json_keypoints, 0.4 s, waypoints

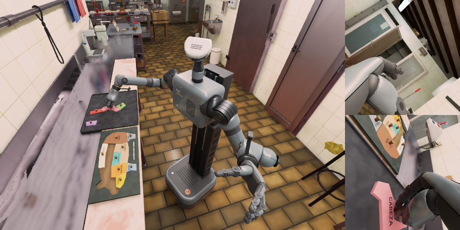R 434 -530 103, 40 -29 -87, 65 76 5, 6, tips 16 35 124, 24 57 126, 6 58 124, -14 43 56. L 396 504 436, 97 -18 17, -16 -98 -12, 96, tips 17 13 122, 29 -106 123, 6 -107 125, -18 -107 121. Base. Camera 638 558 874, -45 -60 -66, -80 60 -1
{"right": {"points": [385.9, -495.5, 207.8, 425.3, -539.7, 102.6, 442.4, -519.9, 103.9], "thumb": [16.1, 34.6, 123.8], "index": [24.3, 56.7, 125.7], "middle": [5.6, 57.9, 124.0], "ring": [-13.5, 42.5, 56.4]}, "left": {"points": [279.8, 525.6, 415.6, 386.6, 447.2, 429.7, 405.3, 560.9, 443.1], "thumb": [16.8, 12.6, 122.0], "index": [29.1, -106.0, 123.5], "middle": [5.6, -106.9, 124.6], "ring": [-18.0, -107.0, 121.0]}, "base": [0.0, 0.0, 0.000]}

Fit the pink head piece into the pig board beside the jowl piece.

{"right": {"points": [466.6, -365.8, 207.7, 505.1, -411.0, 103.0, 519.4, -397.1, 104.2], "thumb": [18.1, 48.3, 119.8], "index": [23.3, 47.8, 122.6], "middle": [5.6, 53.1, 122.0], "ring": [-13.4, 42.6, 56.3]}, "left": {"points": [280.0, 525.7, 415.5, 386.8, 447.2, 429.6, 405.6, 560.8, 443.1]}}
